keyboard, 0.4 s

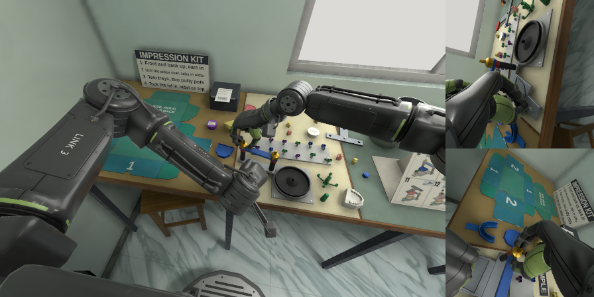R 68 467 407, 2 100 -1, -87 2 50, 26, tips 15 26 124, 23 67 125, 6 67 125, -10 40 63, -22 40 56. L 68 535 300, -26 90 34, -76 2 -65, 0, tips 10 -40 123, 22 -43 120, 7 -52 124, -10 -41 61, -22 -40 55. Base. Camera 562, 0 77 64, 100 0 0

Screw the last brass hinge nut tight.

R> r1 w1 q36 j1 ring 0 0 2 little 0 0 2
